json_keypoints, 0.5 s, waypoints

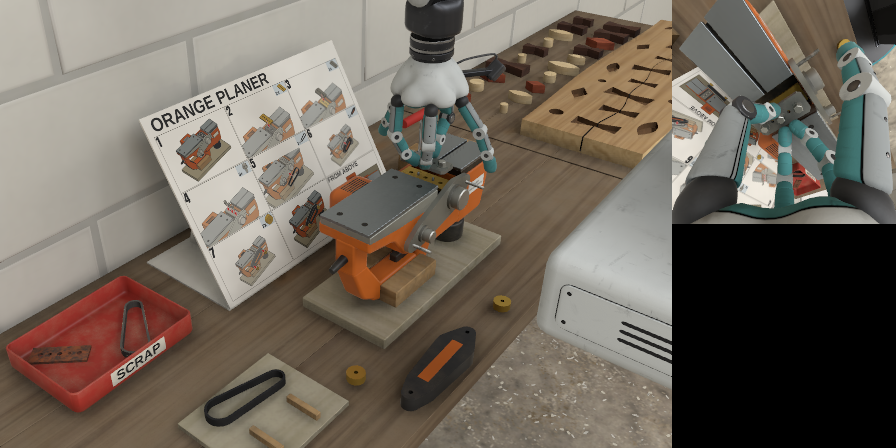R 499 -151 199, -1 0 -100, 0 100 0, 18, tips 0 -20 146, 89 -29 145, 8 13 147, -8 14 146, -95 -31 143. Base. Camera -1 673 698, 53 -65 -54, -78 -63 0
{"arm": {"points": [500.1, -150.0, 319.3, 499.0, -169.8, 199.4, 498.8, -131.3, 199.2], "thumb": [0.0, -20.3, 146.2], "index": [88.9, -29.0, 145.4], "middle": [7.6, 13.4, 146.7], "ring": [-8.2, 13.7, 146.0], "little": [-95.5, -31.0, 142.7]}, "base": [0.0, 0.0, 0.000]}

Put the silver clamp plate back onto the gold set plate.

{"arm": {"points": [499.8, -150.1, 299.8, 498.9, -162.5, 179.8, 498.8, -139.0, 179.7], "thumb": [0.0, -13.6, 143.8], "index": [88.7, -29.0, 145.5], "middle": [5.4, 7.6, 143.8], "ring": [-6.5, 9.6, 144.1], "little": [-95.9, -31.2, 142.4]}, "base": [0.1, 0.0, 0.000]}
